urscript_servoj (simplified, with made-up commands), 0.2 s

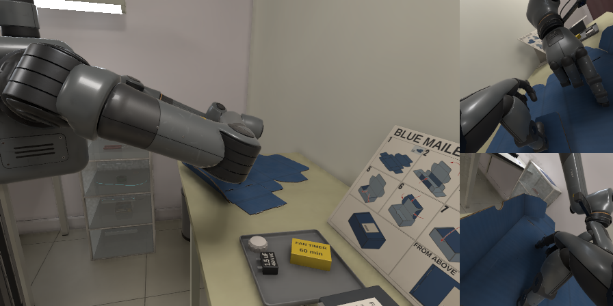R joints 60 32 -64 87 82 -53 -32, 581 60 15, 9 1 -100, 4 100 1, 70, tips 18 -13 121, 29 104 124, 6 44 75, -13 40 67. L joints 63 47 -82 50 -22 48 86, 689 126 40, 11 -30 -95, -33 89 -32, 28, tips 18 -16 107, 27 -77 109, 6 -44 75, -13 -40 67. Torso joints 622. Base. Camera 75 -711 407, 52 79 -32, 85 -53 4
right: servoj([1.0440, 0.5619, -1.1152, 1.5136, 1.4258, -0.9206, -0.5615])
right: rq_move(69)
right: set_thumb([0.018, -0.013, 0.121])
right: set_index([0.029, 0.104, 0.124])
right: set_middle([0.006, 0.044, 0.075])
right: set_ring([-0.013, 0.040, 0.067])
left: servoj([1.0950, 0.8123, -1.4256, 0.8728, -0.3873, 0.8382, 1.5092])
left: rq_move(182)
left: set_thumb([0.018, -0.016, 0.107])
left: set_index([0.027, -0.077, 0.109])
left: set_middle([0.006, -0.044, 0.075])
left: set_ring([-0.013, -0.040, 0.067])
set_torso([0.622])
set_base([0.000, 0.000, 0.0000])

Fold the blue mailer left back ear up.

right: servoj([1.0397, 0.5443, -1.1370, 1.4831, 1.4157, -0.9211, -0.5725])
right: rq_move(108)
right: set_thumb([0.019, -0.007, 0.122])
right: set_index([0.027, 0.090, 0.126])
right: set_ring([-0.013, 0.040, 0.066])
left: servoj([1.1265, 0.7484, -1.4849, 0.8056, -0.4212, 0.8285, 1.5501])
set_torso([0.621])
set_base([0.000, 0.000, 0.0006])
